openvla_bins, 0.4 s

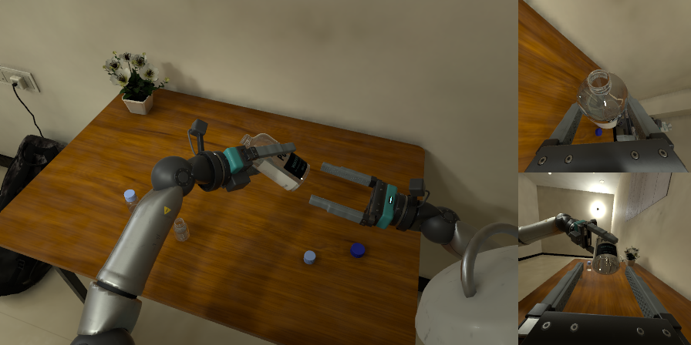R 122 22 720, -93 -33 15, 34 -69 64, 80. L 37 -29 735, 76 -16 63, 51 -45 -73, 67. Camera 1458, 1 -67 -74

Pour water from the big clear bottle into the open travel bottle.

194 149 93 121 154 136 255 143 128 146 142 98 156 197
